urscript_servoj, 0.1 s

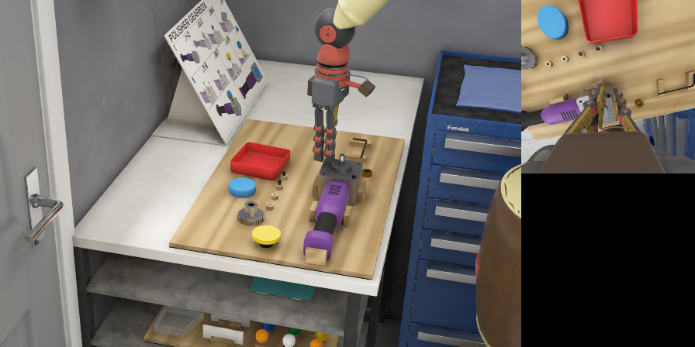R joints 14 10 32 97 0 40 2, 540 -122 96, -1 0 -100, -27 -96 0, 15. Torso joints 258. Base. Camera 385 1549 943, 15 -87 -48, -98 -19 2
servoj([0.2366, 0.1814, 0.5670, 1.6934, 0.0019, 0.7014, 0.0343])
rq_move(227)
set_torso([0.258])
set_base([0.000, 0.000, 0.0000])

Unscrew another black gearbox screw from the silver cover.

servoj([0.2409, 0.1752, 0.5712, 1.6992, -0.0038, 0.6918, 0.5580])
rq_move(226)
